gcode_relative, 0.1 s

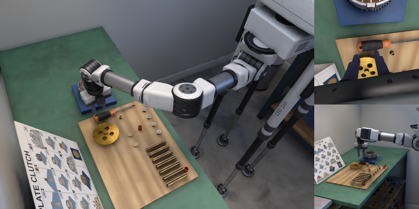R 791 -235 95, 0 -1 -100, -99 -12 0, 34. Base. Camera 932 410 933, -35 -52 -78, -87 49 7

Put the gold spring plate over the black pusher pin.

G91 G1 X3.7 Y22.2 Z-4.9 A-0.1 B0.0 C1.5 S33.6
